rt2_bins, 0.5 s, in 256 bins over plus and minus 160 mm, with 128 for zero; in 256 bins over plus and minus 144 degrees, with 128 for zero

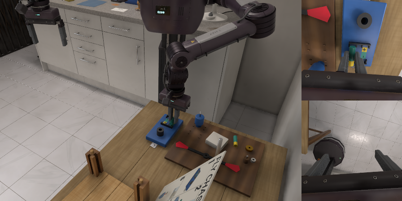R 415 -429 1125, 0 0 -100, 0 -100 0, 110. L 459 62 848, 0 0 -100, -35 -94 0, 13. Base. Camera 1183 109 1480, -79 -15 -60, -18 98 -1

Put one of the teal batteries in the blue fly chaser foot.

0 128 128 128 128 128 128 0 128 128 118 128 128 128 255 128 128 128
